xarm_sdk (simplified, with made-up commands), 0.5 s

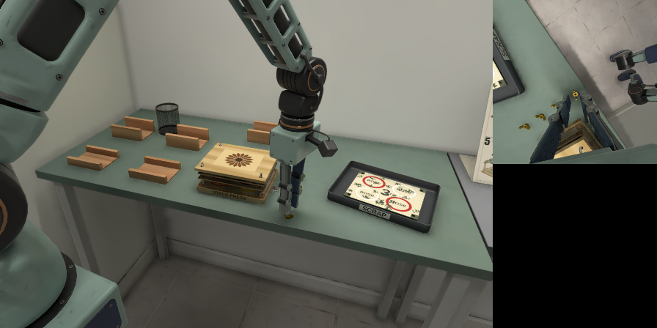R 483 -206 44, 0 0 -100, -98 22 0, 23. Base. Camera -83 -358 478, 79 36 -51, 42 -91 1
arm.set_servo_cartesian([482.9, -205.6, 43.9, -180.0, -0.1, -102.8])
arm.set_gripper_position(141)
base.move(0.0, 0.0, 0.0)

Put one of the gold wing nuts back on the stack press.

arm.set_servo_cartesian([481.5, -205.7, 21.8, -180.0, -0.1, -103.9])
base.move(-0.1, 0.0, 0.0)
